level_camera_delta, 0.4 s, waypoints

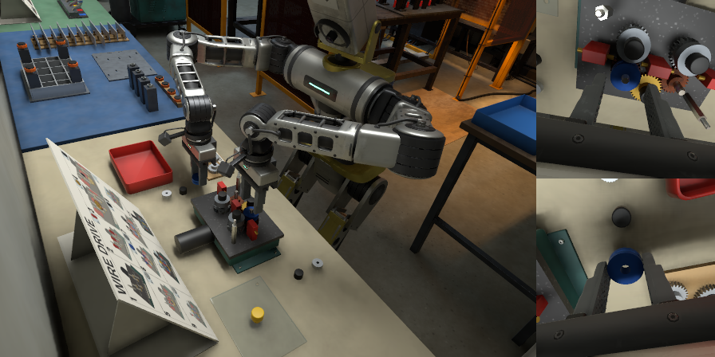R -126 651 804, 0 100 -1, -54 0 84, 37. L 20 576 636, 0 100 0, -54 0 84, 44. Base. Camera 1517, 6 62 78, 100 -10 0

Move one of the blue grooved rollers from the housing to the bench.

R495522504500500500463 L500503500500500500500 B500500500
